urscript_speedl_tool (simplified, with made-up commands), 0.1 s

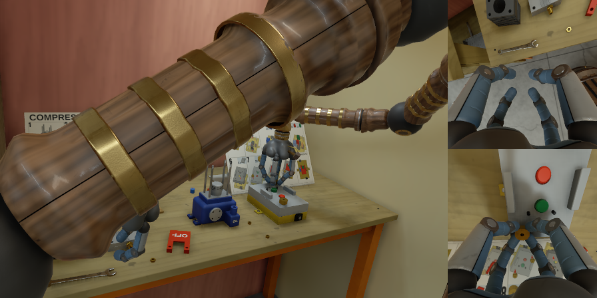R 267 512 1311, 0 100 0, -95 0 31, 23, tips 0 -21 178, 21 1 178, 0 21 178, -22 1 178. L -199 437 651, -34 91 23, 53 -2 85, 43, tips 0 31 178, 31 0 179, 0 -31 179, -31 0 179. Camera 601, 3 29 96, 99 -11 0

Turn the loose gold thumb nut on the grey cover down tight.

right: speedl(in_tool([0.000, -0.001, 0.000, -0.01, 0.05, 1.91]), a=5)
right: rq_move(244)
right: set_thumb([0.000, 0.000, 0.000])
right: set_index([0.000, 0.000, 0.000])
right: set_middle([0.000, 0.000, 0.000])
right: set_ring([0.000, 0.000, 0.000])
left: speedl(in_tool([0.000, 0.000, 0.000, 0.00, 0.00, 0.00]), a=5)
left: rq_move(199)
left: set_thumb([0.000, 0.000, 0.000])
left: set_index([0.000, 0.000, 0.000])
left: set_middle([0.000, 0.000, 0.000])
left: set_ring([0.000, 0.000, 0.000])
